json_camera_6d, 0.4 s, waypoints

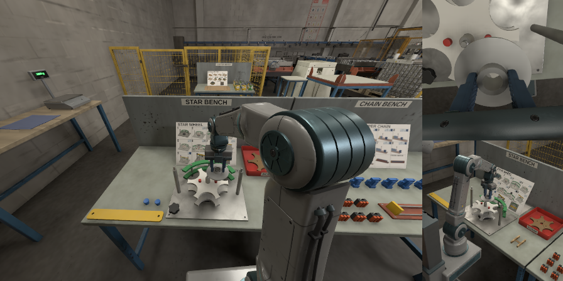R 30 130 642, 0 83 56, 100 2 -3, 39. Base. Camera 688, 0 -83 -56
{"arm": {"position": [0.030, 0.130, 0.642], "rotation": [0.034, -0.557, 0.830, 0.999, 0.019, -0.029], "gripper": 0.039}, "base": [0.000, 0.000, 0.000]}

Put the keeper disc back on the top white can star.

{"arm": {"position": [-0.016, 0.138, 0.689], "rotation": [0.034, -0.559, 0.828, 0.999, 0.022, -0.027], "gripper": 0.028}, "base": [0.000, 0.000, 0.000]}
